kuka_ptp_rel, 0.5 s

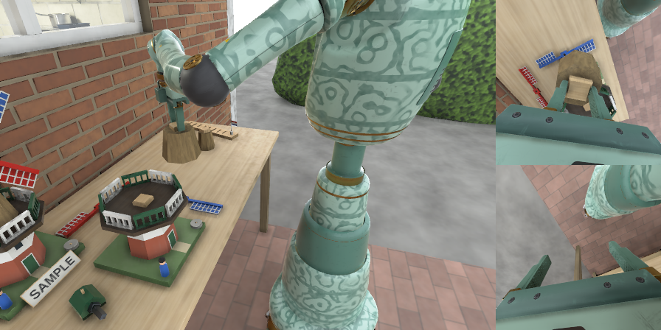R joints -37 -1 18 133 150 119 126, 134 -320 959, -1 0 -100, 0 100 0, 110. L joints 40 49 -44 98 100 -118 142, 434 320 1081, 0 -1 -100, -93 37 -1, 40. Torso joints 547. Base. Camera -165 856 1402, 47 -72 -51, -84 -54 -1

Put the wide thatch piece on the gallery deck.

R: PTP_REL {A1 0.02, A2 0.09, A3 -0.02, A4 0.08, A5 -0.03, A6 0.17, A7 -0.01}
L: PTP_REL {A1 -2.85, A2 11.97, A3 7.27, A4 -5.87, A5 4.96, A6 4.20, A7 2.44}
L: GRIP(0.0)
